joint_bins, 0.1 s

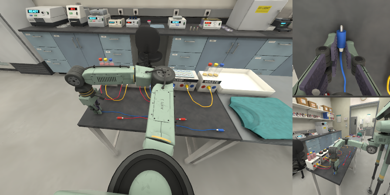R joints 11 98 -85 110 99 -92 11, 559 328 20, 0 0 -100, 100 -3 0, 12. Torso joints 580. Base. Head 5 47. Camera 235 7 509, 68 6 -73, 9 -100 0

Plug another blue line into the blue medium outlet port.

128 130 130 127 130 127 135 1 128 128 128 128 128 128
